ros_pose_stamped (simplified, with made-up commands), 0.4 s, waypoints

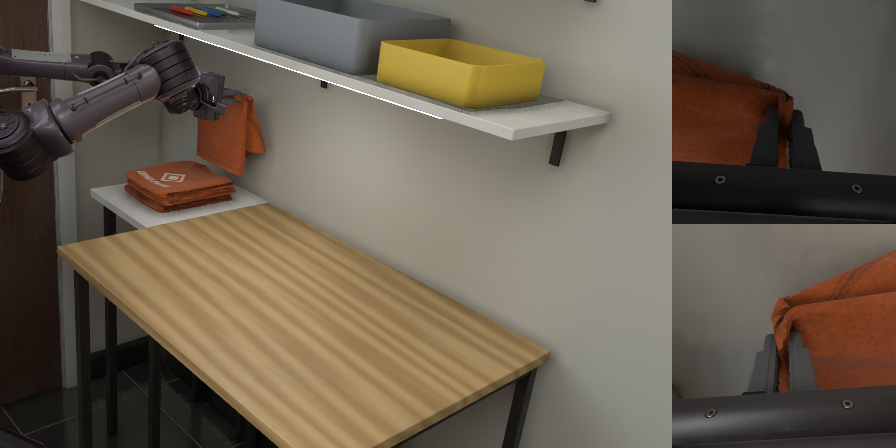R 761 -259 281, 98 -19 -12, -11 5 -99, 8. L 826 -111 281, 91 -40 -12, 11 -5 99, 8. Base. Camera -885 -1226 722, 86 34 -37, 40 -91 10
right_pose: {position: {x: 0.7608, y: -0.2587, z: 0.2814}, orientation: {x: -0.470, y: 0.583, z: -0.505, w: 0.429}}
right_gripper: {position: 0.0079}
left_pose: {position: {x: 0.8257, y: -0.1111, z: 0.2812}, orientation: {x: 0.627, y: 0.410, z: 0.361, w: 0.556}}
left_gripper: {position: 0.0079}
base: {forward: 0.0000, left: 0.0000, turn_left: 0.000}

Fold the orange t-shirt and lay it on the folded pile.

right_pose: {position: {x: 0.7594, y: -0.2582, z: 0.2813}, orientation: {x: -0.470, y: 0.583, z: -0.505, w: 0.429}}
right_gripper: {position: 0.0051}
left_pose: {position: {x: 0.8254, y: -0.1102, z: 0.2820}, orientation: {x: 0.626, y: 0.410, z: 0.361, w: 0.556}}
left_gripper: {position: 0.0076}
